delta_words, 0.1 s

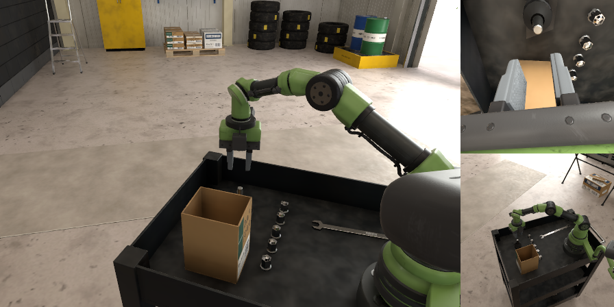R 29 402 686, 0 100 0, 100 0 -8, 32. Camera 1445, 1 48 88, 100 -2 0

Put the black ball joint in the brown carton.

R right 4 down 35 away 11 cw 9 open 13
